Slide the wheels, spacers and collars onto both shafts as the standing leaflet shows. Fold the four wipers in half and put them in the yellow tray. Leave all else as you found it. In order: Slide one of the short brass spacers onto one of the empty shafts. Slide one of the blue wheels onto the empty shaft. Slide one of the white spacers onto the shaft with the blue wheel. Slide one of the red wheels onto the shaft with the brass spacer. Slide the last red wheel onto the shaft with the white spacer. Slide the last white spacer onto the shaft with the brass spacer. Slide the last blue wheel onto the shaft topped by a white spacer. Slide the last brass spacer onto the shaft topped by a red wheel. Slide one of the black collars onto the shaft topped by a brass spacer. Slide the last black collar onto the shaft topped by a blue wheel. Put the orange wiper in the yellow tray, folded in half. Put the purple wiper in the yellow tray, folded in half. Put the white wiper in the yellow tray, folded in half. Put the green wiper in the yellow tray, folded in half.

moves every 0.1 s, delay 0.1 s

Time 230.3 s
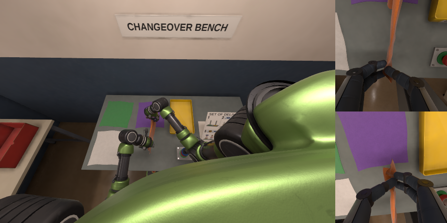C562 R475698343500600500600501491000t500503640i512514645m488515645e542657273 L470698292500600499600500491000t500495640i512482645m488483645e441656211 E478562

R520497537500499499500 L522497536500498500500
R520497537500498500500 L522498536
R520497538 L522498537
R519498537 L521498537501499499500
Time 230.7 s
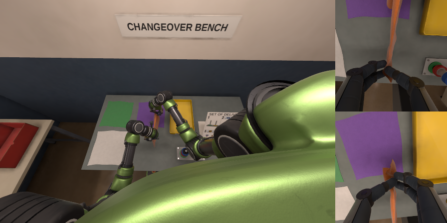C562 R482698355500600500600500493000t500503640i512514645m488515645e540656280 L477698304499600499600501493000t500495640i512482645m488483645e443658225 E478562

R519498537501499500500 L521498537
R518498537 L521499537
R518498538501499499500 L521499537501499500500
R519499538 L520498537
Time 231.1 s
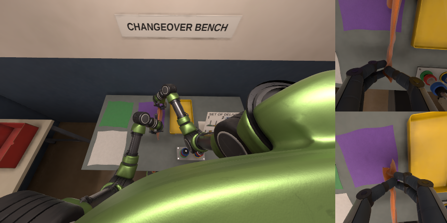C563 R488697368500600500600500494000t500503640i512514645m488515645e538654289 L485698317500600500600500493000t500495640i512482645m488483645e446657238 E478562

R518499538500499500500 L520498537500498500500
R518499537500499500500 L519498537
R516498533 L517499533
R514498528501499500500 L515499529
